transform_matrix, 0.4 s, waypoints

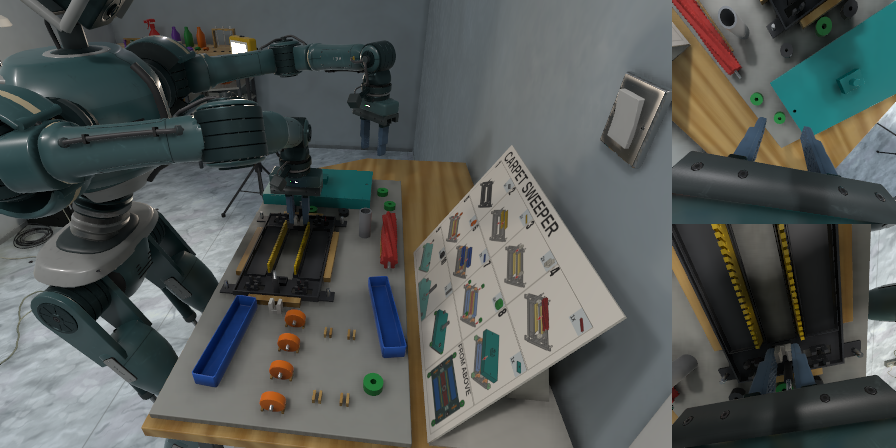R 371 99 45, 0 0 -100, -100 0 0, 21. L 532 262 162, 0 0 -100, -71 71 0, 49. Base. Camera 553 -662 543, -10 83 -55, 99 12 0
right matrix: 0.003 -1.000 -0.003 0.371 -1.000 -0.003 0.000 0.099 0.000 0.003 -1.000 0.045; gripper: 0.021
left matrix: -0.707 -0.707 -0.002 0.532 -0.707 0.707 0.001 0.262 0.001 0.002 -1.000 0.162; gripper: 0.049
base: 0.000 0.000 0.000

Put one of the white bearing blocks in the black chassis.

right matrix: 0.004 -1.000 -0.004 0.370 -1.000 -0.004 -0.001 0.099 0.001 0.004 -1.000 0.044; gripper: 0.034
left matrix: -0.707 -0.707 -0.002 0.532 -0.707 0.707 0.000 0.262 0.001 0.002 -1.000 0.162
